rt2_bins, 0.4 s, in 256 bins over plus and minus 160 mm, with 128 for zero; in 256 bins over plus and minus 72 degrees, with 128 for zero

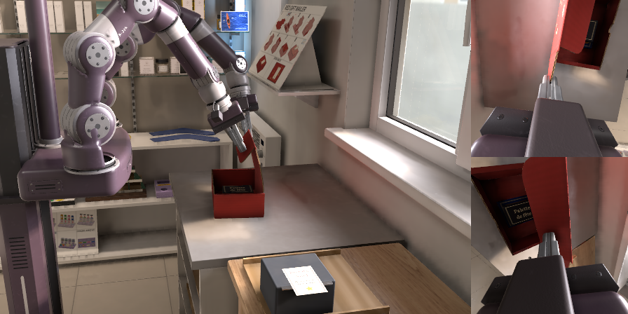R 460 -51 189, 45 -5 -89, 88 -10 46, 0. L 519 122 173, 13 -36 -93, -98 11 -18, 2. Base. Camera 178 -1361 598, 19 93 -31, 98 -20 1

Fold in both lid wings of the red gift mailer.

0 123 107 174 132 135 129 214 128 128 128 128 128 128 255 128 128 128
